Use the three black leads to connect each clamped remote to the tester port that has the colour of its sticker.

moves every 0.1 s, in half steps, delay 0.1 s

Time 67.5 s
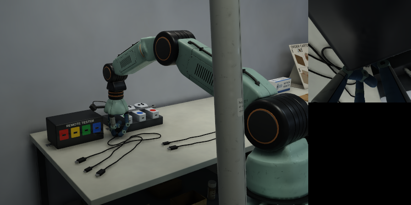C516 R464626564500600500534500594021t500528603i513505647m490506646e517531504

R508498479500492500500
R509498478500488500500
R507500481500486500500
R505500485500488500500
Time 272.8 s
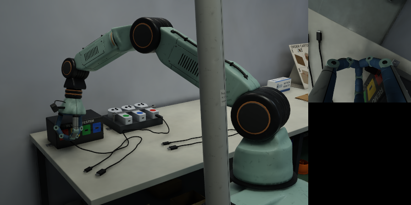C516 R427617525492596475446517582000t500494633i507501633m494502633e500522500

R498496504
hold
hold
R499500502
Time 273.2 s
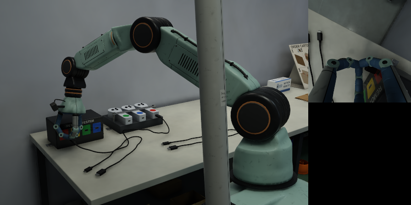C516 R427616525492596475446517582000t500494633i507501633m494502633e500522500

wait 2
R502500501
R504500497
R504500496
R503500495
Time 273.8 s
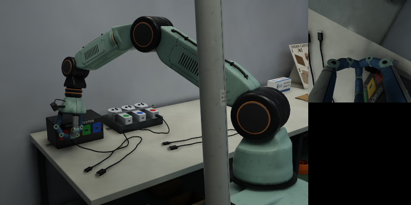C516 R427616525492596475446517582000t500495633i507501633m494502633e500521500

R502500496
hold
hold
hold
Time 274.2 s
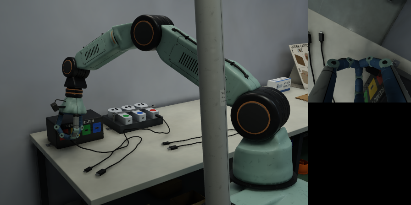C516 R428616524492596475446517582000t500495633i507501633m494502633e501520499

hold
R501502498
R501504498
R501506498
